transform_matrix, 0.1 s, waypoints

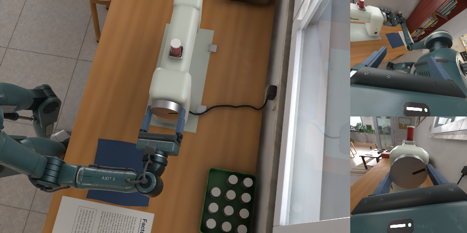R 463 -364 191, 71 70 -2, 67 -68 31, 89. L 304 72 498, -14 -86 -48, -90 -8 42, 110. Camera 313 -670 1122, 17 28 -94, 83 -56 -2
right matrix: -0.203 0.671 0.713 0.463 0.230 -0.675 0.701 -0.364 0.952 0.307 -0.017 0.191; gripper: 0.089
left matrix: 0.406 -0.903 -0.144 0.304 -0.495 -0.085 -0.865 0.072 0.768 0.422 -0.481 0.498; gripper: 0.110

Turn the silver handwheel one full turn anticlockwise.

right matrix: -0.370 0.613 0.698 0.463 0.377 -0.588 0.716 -0.365 0.849 0.528 -0.014 0.192; gripper: 0.081
left matrix: 0.405 -0.903 -0.144 0.304 -0.495 -0.085 -0.865 0.072 0.768 0.422 -0.481 0.498
